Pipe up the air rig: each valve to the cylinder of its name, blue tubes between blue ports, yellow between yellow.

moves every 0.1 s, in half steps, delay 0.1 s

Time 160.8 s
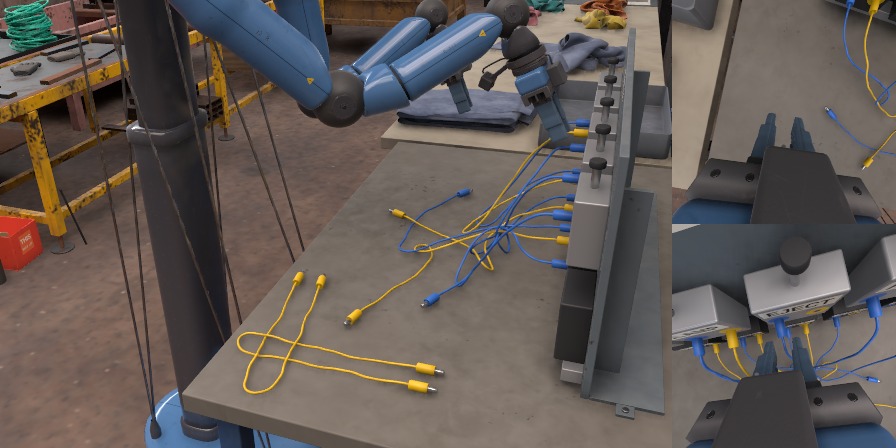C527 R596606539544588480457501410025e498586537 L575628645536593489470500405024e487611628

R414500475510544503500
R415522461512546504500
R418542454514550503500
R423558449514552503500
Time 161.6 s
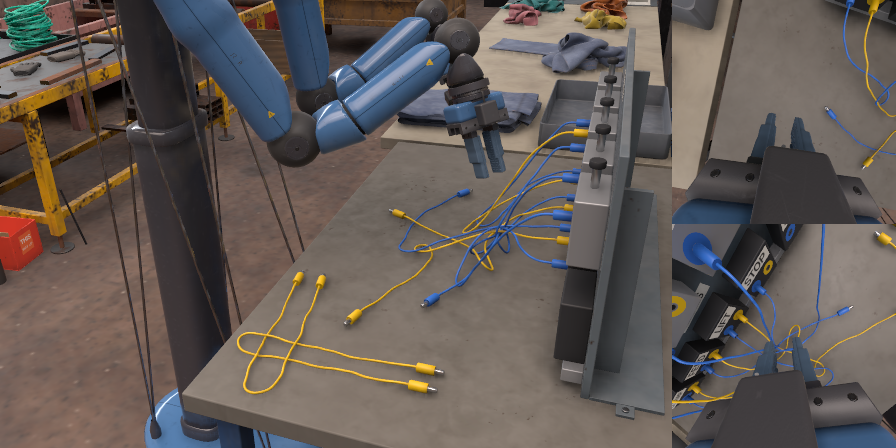C527 R561623522522594473406512467025e475603529 L575628645536593489470500405024e487611628

R444572452513554501500
R444566454514554503500
R443560456513556505500
R444552458511556506500
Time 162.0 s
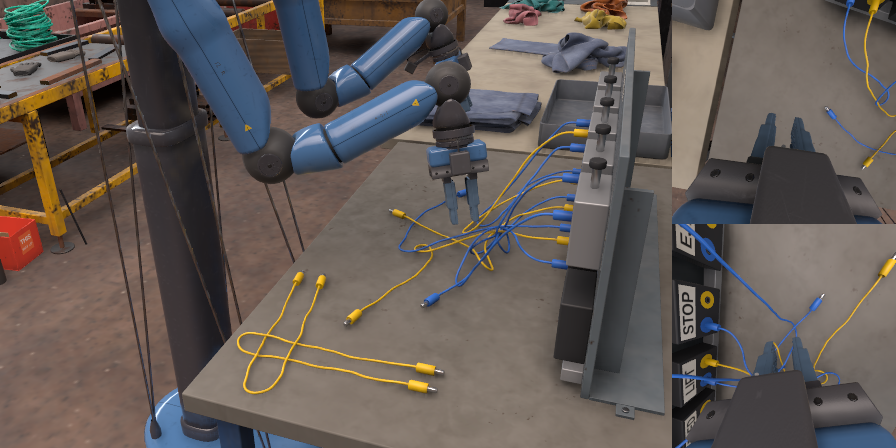C527 R550637512511596476401512505025e468606525 L575628645536593489470500405024e487611628

R445548460512554508500
R456542466506550510500
R469540472497548514500
R485536478490540517500
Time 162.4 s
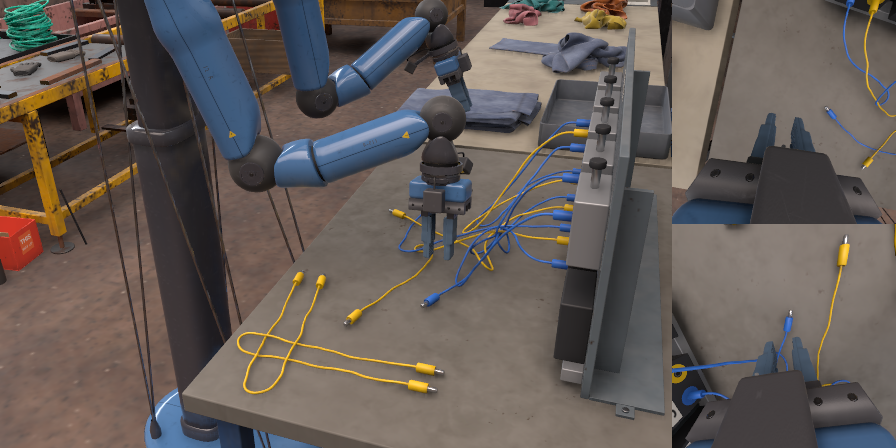C527 R537649503494598482413503550025e464607521 L575628645536593489470500405024e487611628

R500532485480532521500
R510524494478522520500
R512514497484512513500
R507506497490506506500
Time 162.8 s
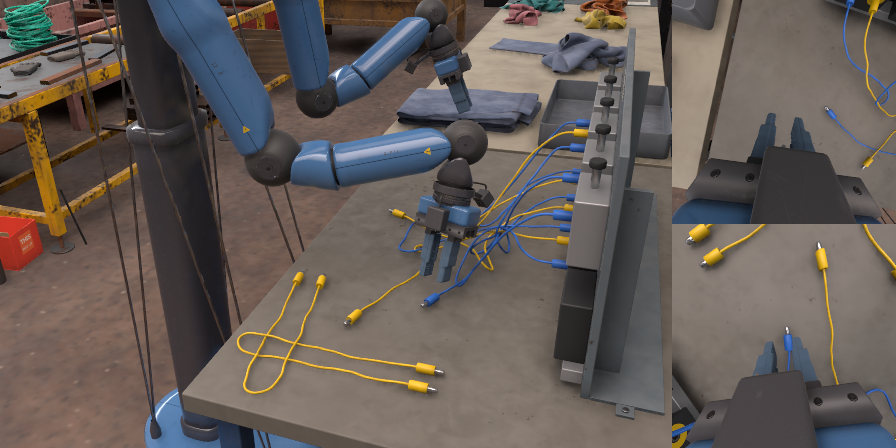C527 R537655500476593474425500567025e472605522 L575628645536593489470500405024e487611628

hold
R498500501500500500500
R498500501
hold
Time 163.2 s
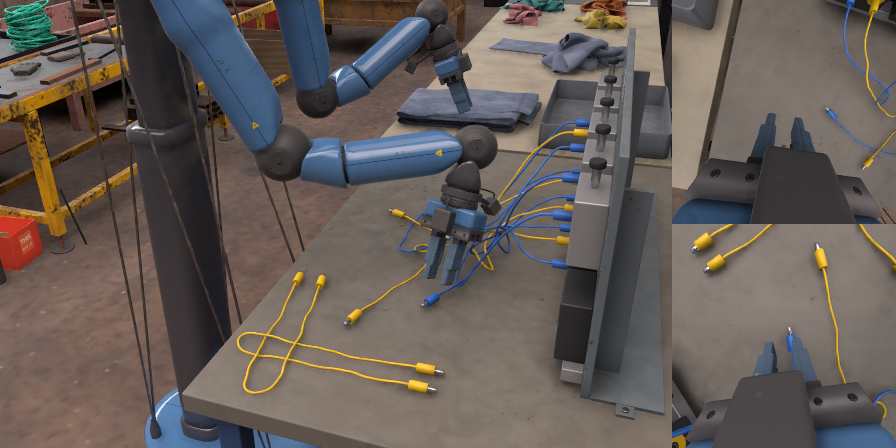C527 R538656500472591470427500569025e474603522 L575628645536593489470500405024e487611628

R501504502
R500510504497502503500
R497520508496504506500
R496530512494506507500
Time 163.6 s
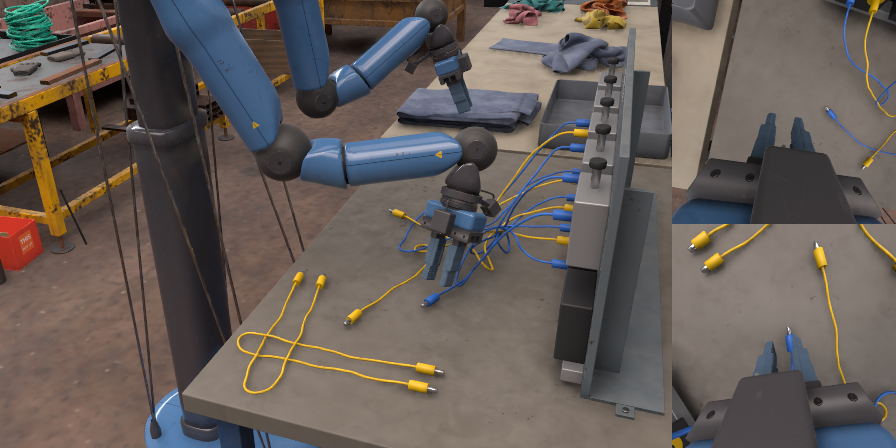C527 R538657500471591470428500569025e475603522 L575628645536593489470500405024e487611628

R498534512494506507500
R498530505495504504500
R496522500
R497514499
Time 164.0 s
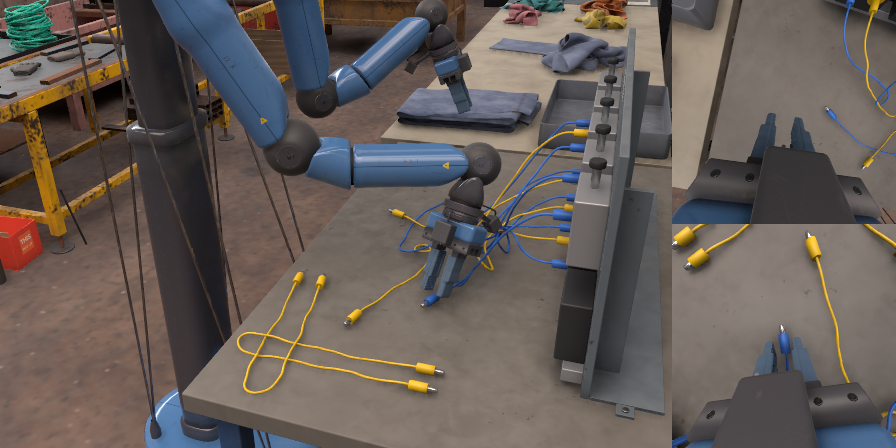C527 R537665502465588467431500572025e478601523 L575628645536593489470500405024e487611628

R497508499500500500476
hold
hold
hold
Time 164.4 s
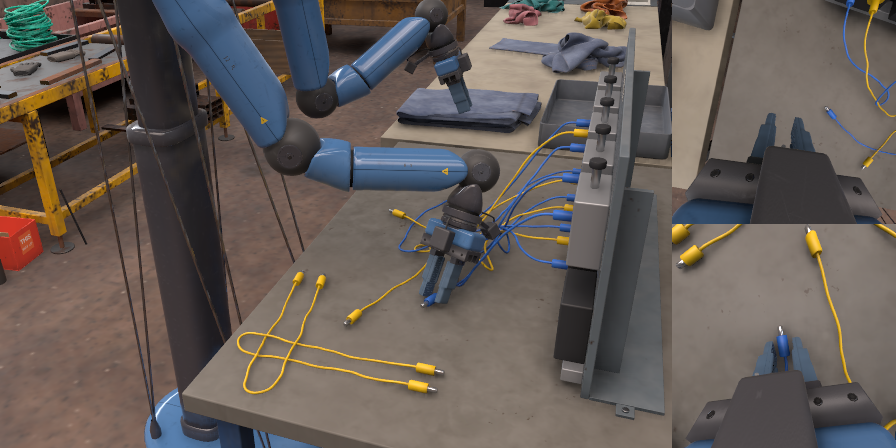C527 R537667502465588467431500572025e478601523 L575628645536593489470500405024e487611628

hold
hold
hold
hold
R500496500
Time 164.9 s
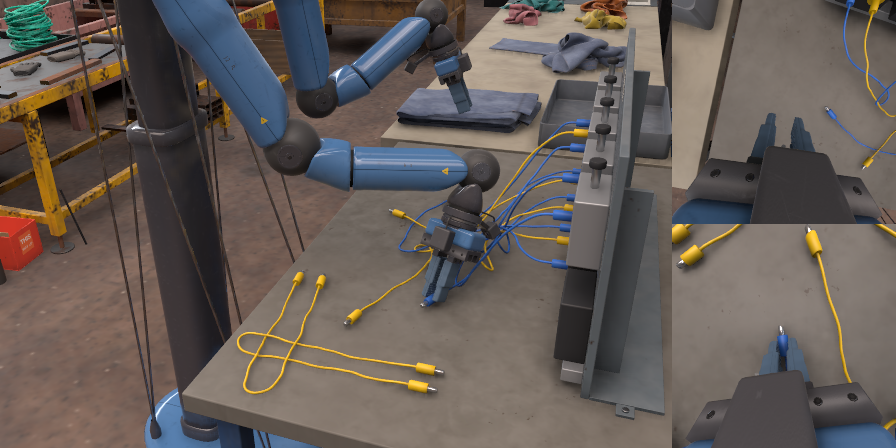C527 R537666502465588467431500572013e478601523 L575628645536593489470500405024e487611628

R501488502
R502476506500496500500
R501462508498490501500
R493454509496478502500
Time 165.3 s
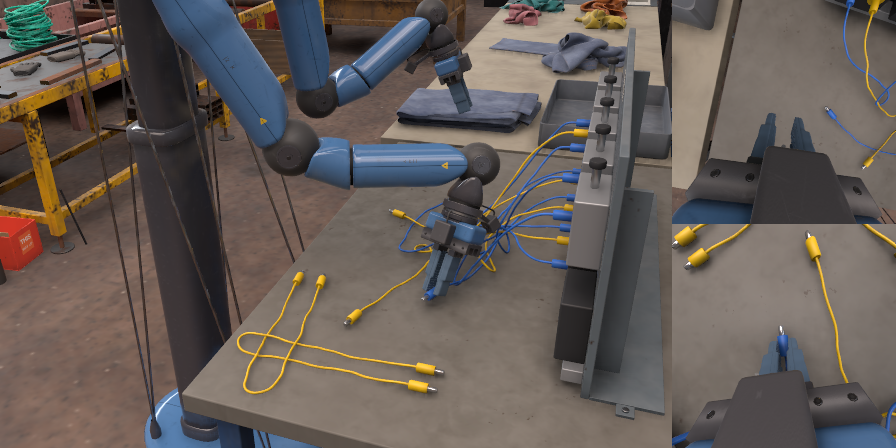C527 R537663502466588466429500570013e478602524 L575628645536593489470500405024e487611628

R484452509497464503500
R478452509497452503500
R474454511495446504500
R473456509493444503500
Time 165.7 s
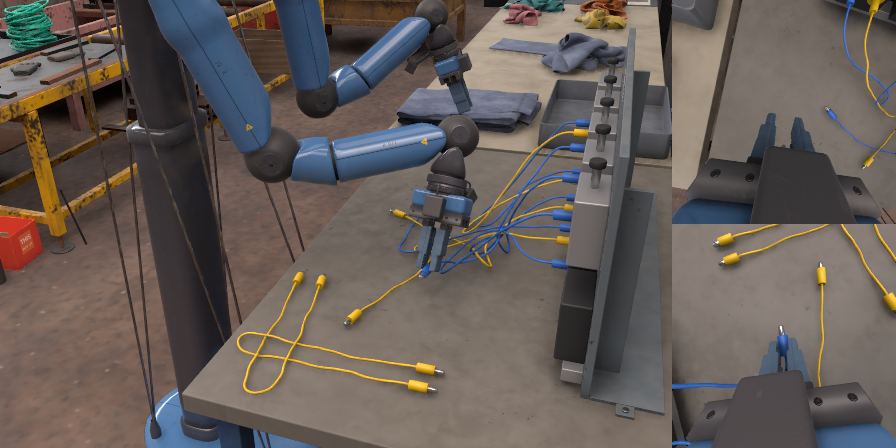C527 R534652505477587456411500546013e469606526 L575628645536593489470500405024e487611628

R475458508494442502500
R483466501496442502500
R495474489496442502500
R508484477498442501500
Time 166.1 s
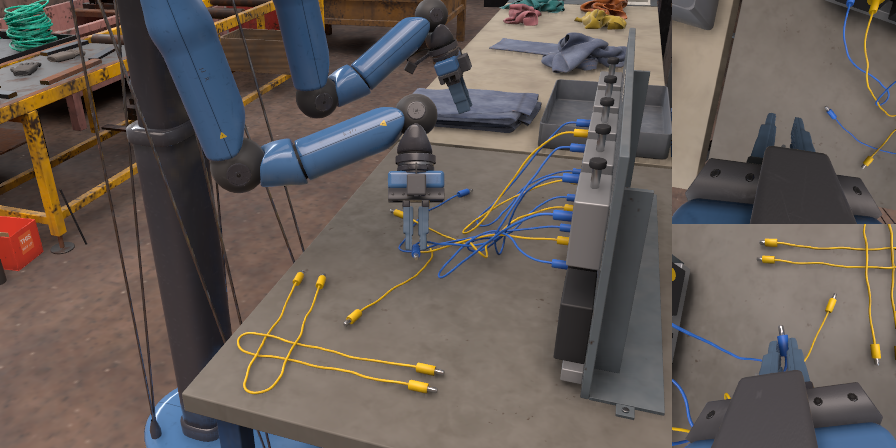C527 R530643505501584446400500497013e451611526 L575628645536593489470500405024e487611628

R519494468500442500500
R524500464502444499500
R526500463503442501500
R526500463503442501500
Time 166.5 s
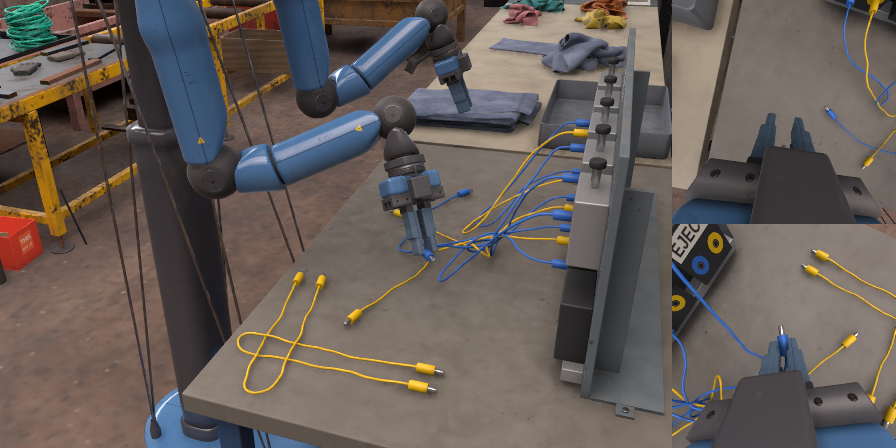C527 R534642498521585452408500460013e445612525 L575628645536593489470500405024e487611628

R526500463502442499500
R524500464500442500500
R524500464501442502500
R527506465501448502500
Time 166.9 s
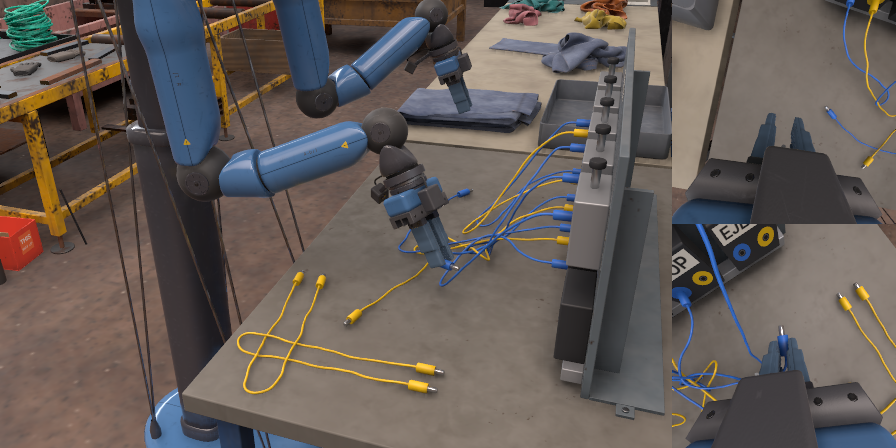C527 R539642490539586467435500424013e440612524 L575628645536593489470500405024e487611628

R534516467501456502500
R544526469501468502500
R557530470500482500500
R568526470498492501500
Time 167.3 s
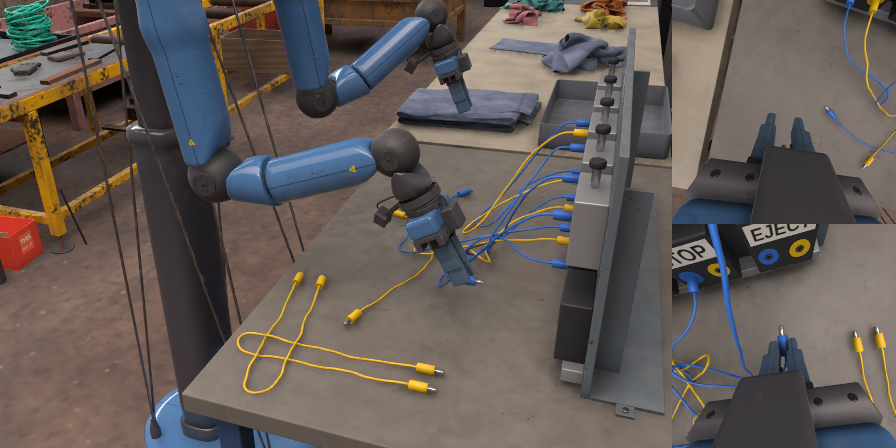C527 R548647483546587481460501408013e446611521 L575628645536593489470500405024e487611628

R576518469
R574512470
R568510472
R554506478
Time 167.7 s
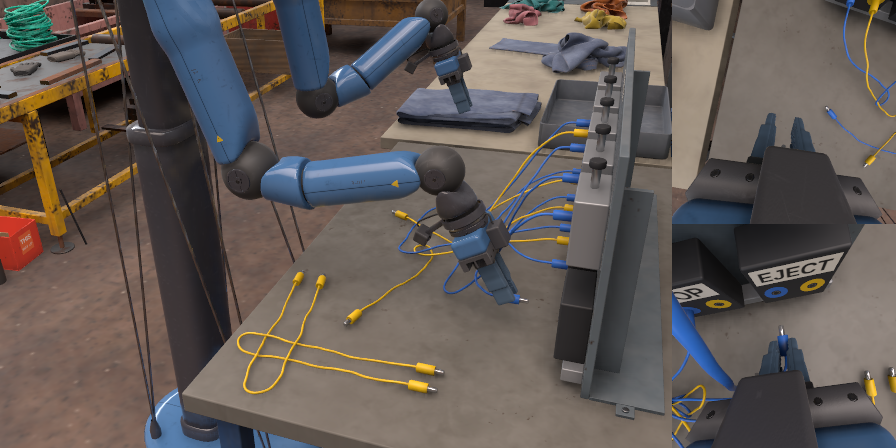C527 R567651475546587481462500407013e465607514 L575628645536593489470500405024e487611628

R535502486
R517500493
R506500498
hold
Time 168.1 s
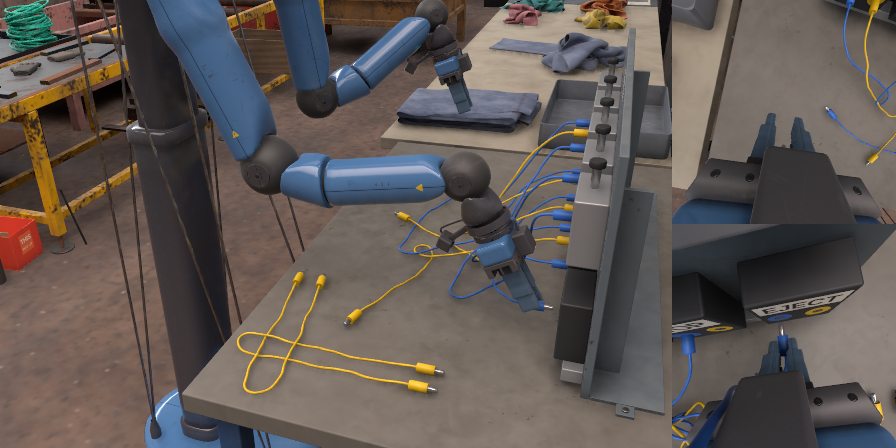C527 R572652473546587481462500407013e470604512 L575628645536593489470500405024e487611628

hold
hold
R503498497501500502500
R508498494502500504500
R511498495
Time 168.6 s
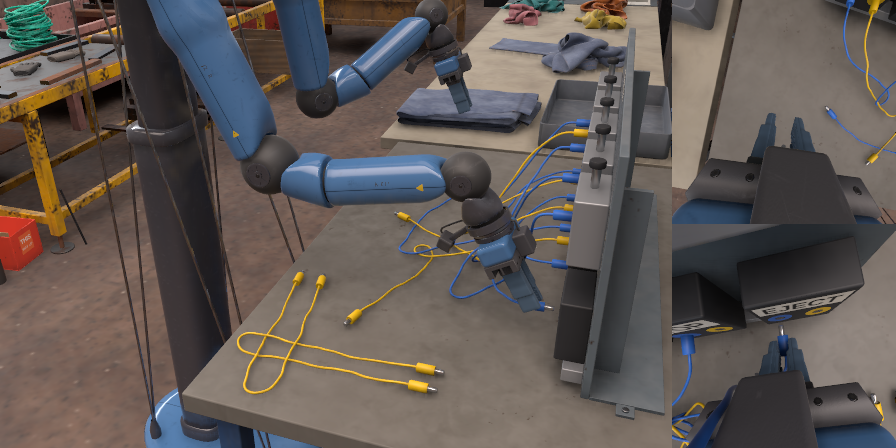C527 R572652473546587481462500407013e470604512 L575628645536593489470500405024e487611628

R509498496
R509500496
R511500495
R513498495
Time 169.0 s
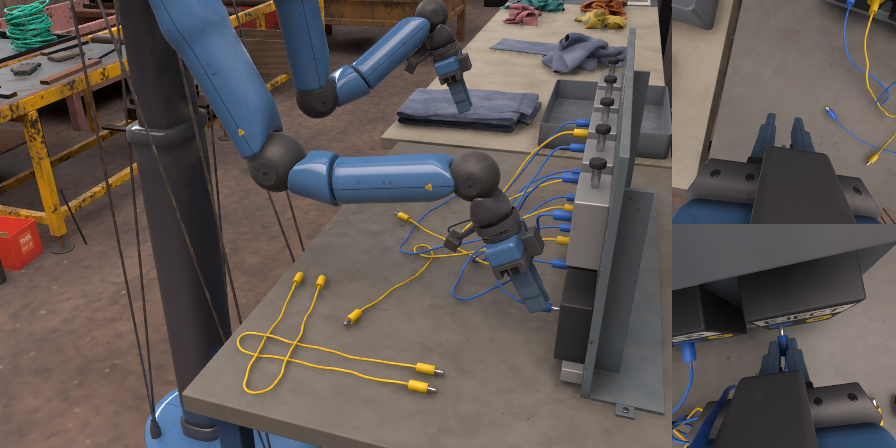C527 R574652472545587482462500407013e473603510 L575628645536593489470500405024e487611628

R517498493
R522498491
R524498490
R528498489
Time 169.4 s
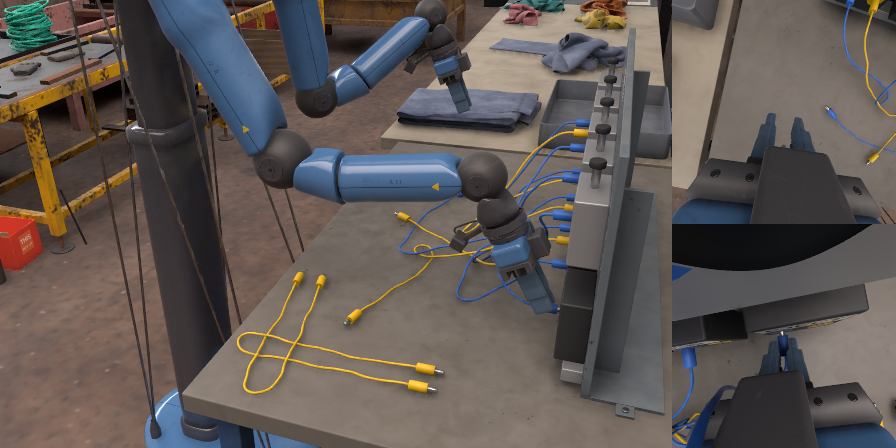C527 R576652471544588482462500407013e476601509 L574628645536593489470500405024e487611628

R531498485
R525498488
hold
R519498492498500494500
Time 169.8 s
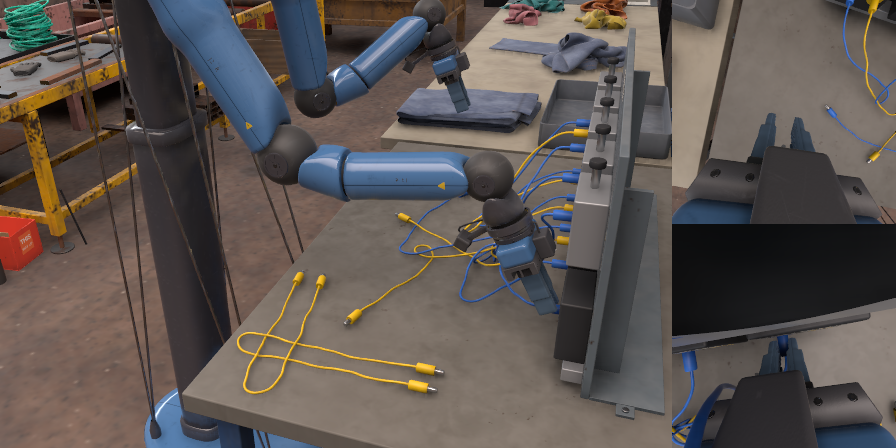C527 R577652471543589483462500407013e479599508 L574628645537592489470500405024e487611628

R509498496
R504498498
R498498501
R498498501
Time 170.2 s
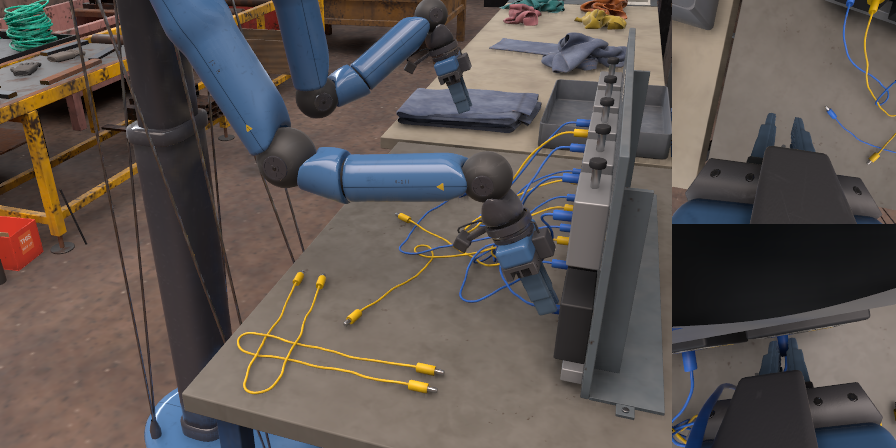C527 R577652471544588482463500407013e477601509 L575628645536593489470500405024e487611628

hold
hold
hold
R498498501500500500511
